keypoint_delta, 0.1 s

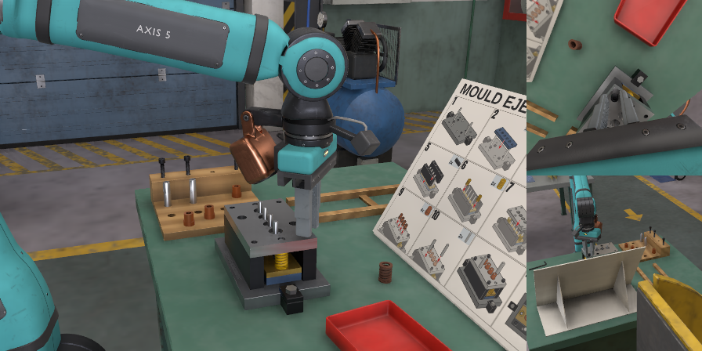R 60 329 722, 1 100 1, -40 1 -92, 21. Camera 431, 0 34 94, 100 1 0

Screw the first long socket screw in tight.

R500500501501500499500500500
